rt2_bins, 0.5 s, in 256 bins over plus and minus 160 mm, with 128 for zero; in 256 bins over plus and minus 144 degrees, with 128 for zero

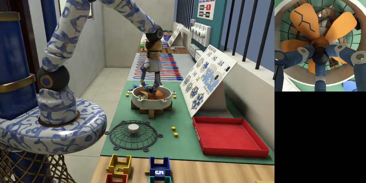R 357 290 907, 0 0 -100, -77 63 0, 21, tips 0 -19 146, 16 9 147, -16 10 146. Base. Camera 613 -569 1256, -33 87 -38, 93 36 1

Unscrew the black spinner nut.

0 128 128 127 128 128 185 242 128 120 132 138 133 133 119 134 133 128 128 128
